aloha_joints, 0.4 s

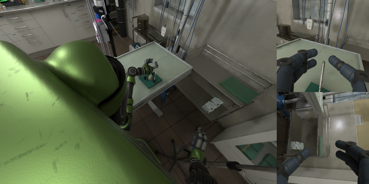R joints -25 -35 144 0 -68 1, 408 -72 127, 90 40 -17, 16 7 99, 49, tips 0 -34 145, 12 33 146, -12 33 146. L joints 45 3 109 75 -68 31, 589 506 182, 93 35 -12, 36 -93 1, 22, tips 0 20 145, 12 -19 146, -12 -19 146. Torso joints 585. Base. Head 52 57. Camera 75 57 742, 34 43 -84, 79 -62 0
[0.779, 0.047, 1.902, 1.308, -1.189, 0.534, 0.17, 0.000, 0.020, 0.145, 0.012, -0.019, 0.146, -0.012, -0.019, 0.146, -0.429, -0.616, 2.507, -0.002, -1.188, 0.009, 0.39, 0.000, -0.034, 0.145, 0.012, 0.033, 0.146, -0.012, 0.033, 0.146, 0.585, 0.000, 0.000, 0.000, 0.907, 0.987]

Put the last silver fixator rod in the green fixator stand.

[0.834, -0.064, 2.130, 1.136, -1.041, 0.729, 0.14, 0.000, 0.020, 0.145, 0.012, -0.018, 0.147, -0.012, -0.018, 0.146, -0.429, -0.616, 2.507, -0.001, -1.188, 0.009, 0.39, 0.000, -0.034, 0.145, 0.012, 0.033, 0.146, -0.012, 0.033, 0.146, 0.585, 0.000, 0.000, 0.000, 0.906, 0.987]
